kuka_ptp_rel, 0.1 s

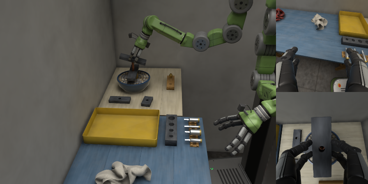R joints 18 7 50 59 37 -107 118, 646 -367 210, 46 -9 -88, -20 -98 -1, 48, tips 18 -32 146, 18 32 146, -18 31 146, -18 -32 146. L joints 75 -37 32 117 87 -116 64, 331 396 170, 76 -3 -65, -4 -100 1, 126, tips 18 74 147, 18 -74 147, -18 -74 147, -18 74 147. Torso joints 793. Base. Camera 696 1179 856, -4 -86 -50, -100 7 -4

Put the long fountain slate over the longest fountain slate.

R: PTP_REL {A1 -0.07, A2 1.31, A3 -0.20, A4 -1.56, A5 0.25, A6 -0.90, A7 0.45}
R: GRIP(32.6)
L: PTP_REL {A1 -0.05, A2 0.01, A3 -0.02, A4 0.00, A5 -0.06, A6 0.06, A7 -0.01}
